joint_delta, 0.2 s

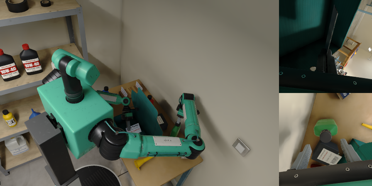R joints 73 36 -83 79 -103 83 -65, 681 -237 255, 1 1 -100, -95 -30 -1, 68. L joints 26 26 -57 90 89 -73 18, 407 -3 110, -42 -69 -59, -13 -60 79, 0. Torso joints 848. Base. Camera -199 -615 1406, 51 46 -72, 73 -68 8

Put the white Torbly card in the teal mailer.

L495484493449501510459499 B500500500
